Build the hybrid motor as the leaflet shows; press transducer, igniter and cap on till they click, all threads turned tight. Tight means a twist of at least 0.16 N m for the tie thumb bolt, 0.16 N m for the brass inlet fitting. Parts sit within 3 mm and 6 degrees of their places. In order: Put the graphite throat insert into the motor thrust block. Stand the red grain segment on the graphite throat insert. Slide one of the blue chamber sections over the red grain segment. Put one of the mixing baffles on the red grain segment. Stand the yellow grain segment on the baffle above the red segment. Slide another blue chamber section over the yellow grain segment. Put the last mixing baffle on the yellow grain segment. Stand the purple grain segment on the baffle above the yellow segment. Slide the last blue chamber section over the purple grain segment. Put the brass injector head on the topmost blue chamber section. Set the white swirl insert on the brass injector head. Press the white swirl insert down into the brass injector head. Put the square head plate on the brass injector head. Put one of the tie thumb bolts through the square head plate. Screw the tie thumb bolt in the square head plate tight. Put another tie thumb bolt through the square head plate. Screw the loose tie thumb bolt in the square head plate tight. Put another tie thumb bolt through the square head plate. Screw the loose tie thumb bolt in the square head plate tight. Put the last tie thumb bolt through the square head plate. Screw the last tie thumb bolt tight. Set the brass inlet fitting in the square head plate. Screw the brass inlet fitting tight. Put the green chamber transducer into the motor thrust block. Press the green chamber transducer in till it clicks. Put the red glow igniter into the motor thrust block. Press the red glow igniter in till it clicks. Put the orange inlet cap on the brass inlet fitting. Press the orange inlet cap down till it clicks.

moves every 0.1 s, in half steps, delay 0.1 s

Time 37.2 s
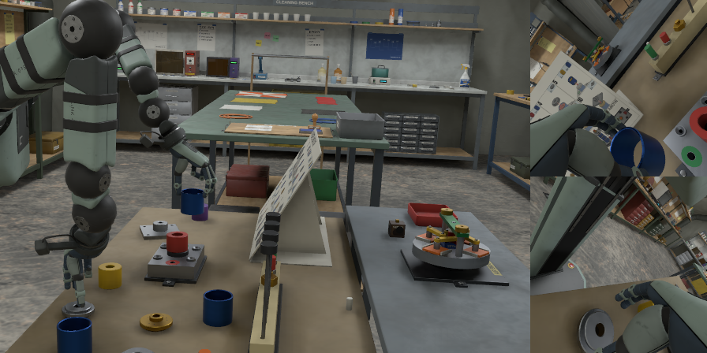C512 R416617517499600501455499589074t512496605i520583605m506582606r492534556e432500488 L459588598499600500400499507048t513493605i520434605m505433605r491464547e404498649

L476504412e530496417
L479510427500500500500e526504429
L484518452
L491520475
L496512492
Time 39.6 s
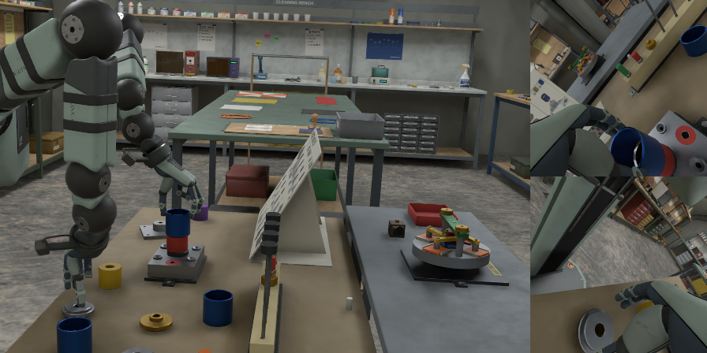C512 R416617518499600501455499589074t512496605i520583605m506582606r492534556e432500488 L454595579498600499400498507048t513493605i520434605m505433605r491464547e414500629

L497510500
L497508500
L499508502
L498510503
L498512503
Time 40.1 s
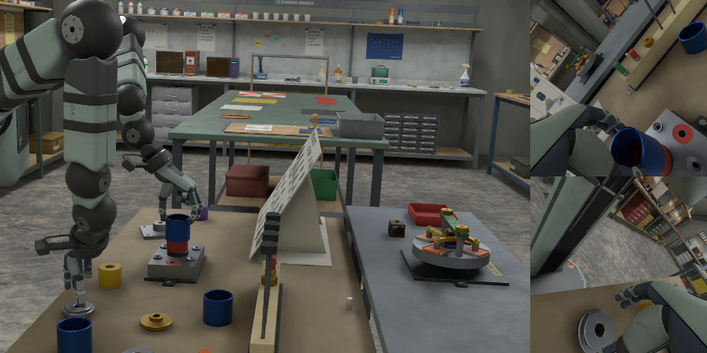C512 R416617518499600501455499589074t512496605i520583605m506582606r492534556e432500488 L454598579498600499400498507048t513493605i520434605m505433605r491464547e415502628

L497510500
L497510500
L497510500i500507499m499507499
L497510500
L497510500
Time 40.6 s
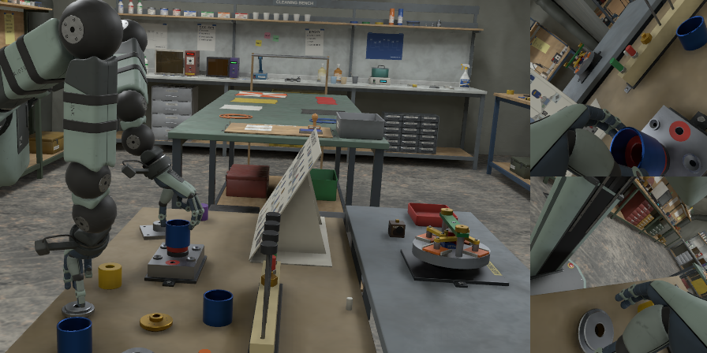C512 R416617518499600501455499589074t512496605i520583605m506582606r492534556e432500488 L454601579498600499400498507048t513493605i520434605m505433605r491464547e416505627

L498510503
L498510503
L499510502
L497510500
L497510500
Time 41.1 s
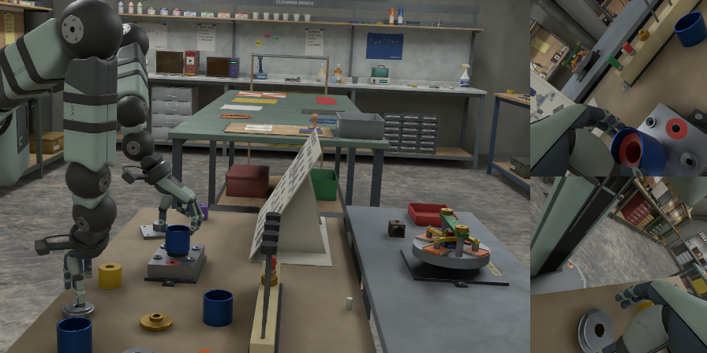C512 R416617518499600501455499589074t512496605i520583605m506582606r492534556e432500488 L454604579498600499400498507048t513493605i521434605m505433605r491464547e417507627

L499510502
L498510503
L499498502
hold
hold
